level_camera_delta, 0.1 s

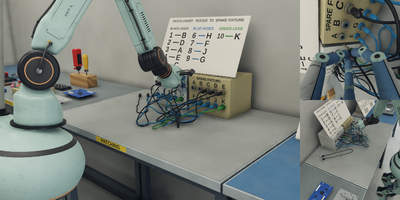R 116 289 1259, 46 56 69, -55 79 -27, 8, tips 0 -10 145, 12 4 145, -12 4 145. Base. Camera 415, -1 26 97, 100 4 0

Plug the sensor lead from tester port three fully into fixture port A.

R515511514500501499492t500502499i487498494m513498494 B500500500
